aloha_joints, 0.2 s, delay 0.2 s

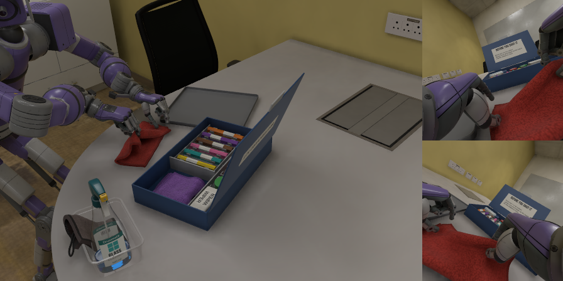R joints 121 22 -115 130 13 -91 115, 477 22 74, 38 10 -92, 92 9 39, 1, tips 16 35 124, 16 60 125, 7 42 69, -10 41 61. L joints 34 56 -30 128 -7 -38 77, 504 170 32, 48 -32 -82, -87 -3 -50, 22, tips 14 -21 124, 15 -72 126, 6 -43 74, -10 -40 66. Torso joints 320. Base. Camera 1138 -1020 847, -29 78 -56, 95 32 -4
[0.593, 0.970, -0.528, 2.234, -0.129, -0.669, 1.343, 0.22, 0.014, -0.021, 0.124, 0.015, -0.072, 0.126, 0.006, -0.043, 0.074, -0.010, -0.040, 0.066, 2.105, 0.387, -1.999, 2.265, 0.228, -1.591, 2.011, 0.01, 0.016, 0.035, 0.124, 0.016, 0.060, 0.125, 0.007, 0.042, 0.069, -0.010, 0.041, 0.061, 0.320, 0.000, 0.000, 0.000]

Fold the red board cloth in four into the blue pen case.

[0.592, 0.970, -0.528, 2.231, -0.132, -0.665, 1.342, 0.25, 0.011, -0.018, 0.124, 0.015, -0.072, 0.125, 0.006, -0.043, 0.074, -0.010, -0.040, 0.066, 2.110, 0.390, -1.989, 2.249, 0.238, -1.572, 1.999, 0.13, 0.015, 0.027, 0.124, 0.015, 0.066, 0.125, 0.007, 0.043, 0.074, -0.010, 0.040, 0.066, 0.320, 0.000, 0.000, 0.000]
